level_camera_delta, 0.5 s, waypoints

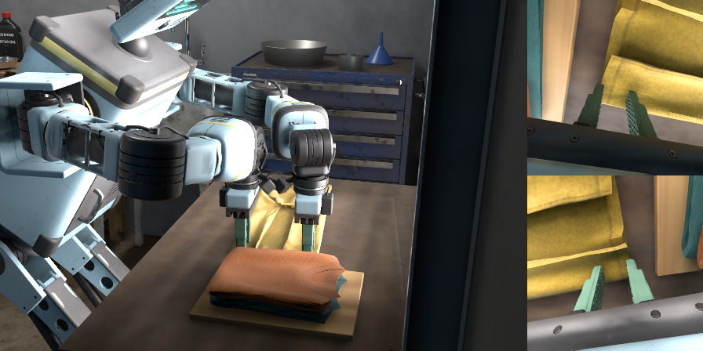R -36 552 1198, 0 100 0, -16 0 -99, 31. L 95 553 1175, 1 100 1, 16 -1 99, 31. Base. Camera 575, 0 32 95, 100 -1 0

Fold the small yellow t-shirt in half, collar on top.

R500506500 L500507500500500501497 B500500500
